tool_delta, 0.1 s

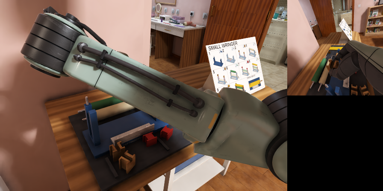R -103 220 461, -36 71 61, 86 1 50, 14, tips 19 32 149, 21 76 150, 8 54 76, -14 51 67. Base. Camera 474, 1 51 86, 100 -2 0

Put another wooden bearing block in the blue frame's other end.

R500454509502500499486t502519495i503482494m500500500r500500500 B500500500
